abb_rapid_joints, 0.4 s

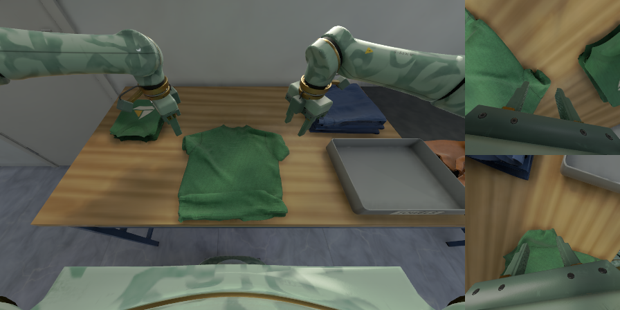R joints 101 41 -92 98 -125 106 85, 522 -200 115, 3 0 -100, -88 -48 -3, 54. L joints 115 38 -112 98 125 -89 29, 522 188 114, 4 -2 -100, 80 59 2, 53. Torso joints 287. Base. Head 0 55. Camera 159 0 471, 57 0 -82, 0 -100 0
T_ROB_R: MoveAbsJ [100.6,41.2,-91.9,98.3,-124.9,106.4,84.8], vmax, fine, tool0;
T_ROB_R: g_MoveTo 53.6;
T_ROB_L: MoveAbsJ [114.8,37.7,-111.8,97.9,125.5,-88.6,29.3], vmax, fine, tool0;
T_ROB_L: g_MoveTo 52.9;
Set_torso [286.9];
Set_base [0.0,0.0,0.0];
Set_head [0.0,55.0];

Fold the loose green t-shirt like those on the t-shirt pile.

T_ROB_R: MoveAbsJ [96.6,33.6,-90.1,88.2,-126.6,106.7,98.9], vmax, fine, tool0;
T_ROB_R: g_MoveTo 50.6;
T_ROB_L: MoveAbsJ [109.3,31.2,-109.2,88.1,125.6,-89.3,17.7], vmax, fine, tool0;
T_ROB_L: g_MoveTo 48.9;
Set_base [0.1,0.0,0.0];
